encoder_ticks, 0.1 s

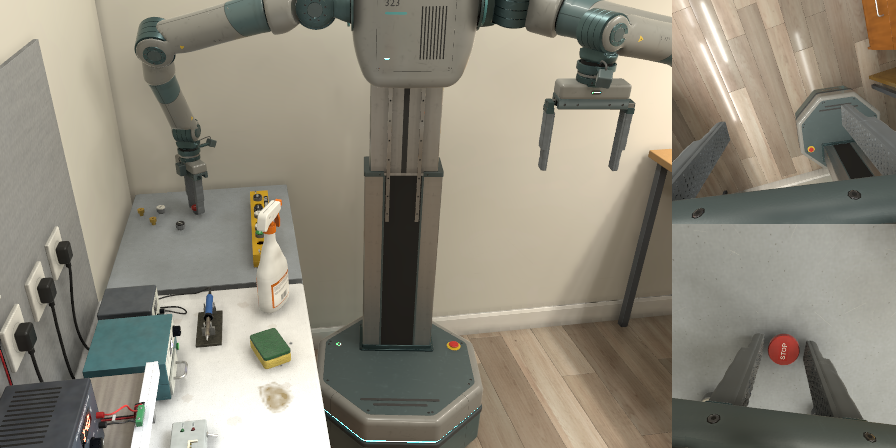R joints -10 80 -109 86 -77 -29 40, -117 -655 25, 0 1 -100, 77 64 1, 46. L joints 74 57 -66 122 88 -103 63, 501 303 443, 0 0 -100, 0 -100 0, 128. Torso joints 929. Base. Camera 1694 -130 948, -88 -4 -48, -4 100 -1
1935,2956,811,3025,1167,1714,2501,46,2890,2697,1294,3438,3050,874,2766,128,929,0,0,2048

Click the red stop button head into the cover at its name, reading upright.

1938,2953,809,3023,1182,1716,2487,46,2890,2697,1294,3438,3050,874,2766,128,929,0,0,2048
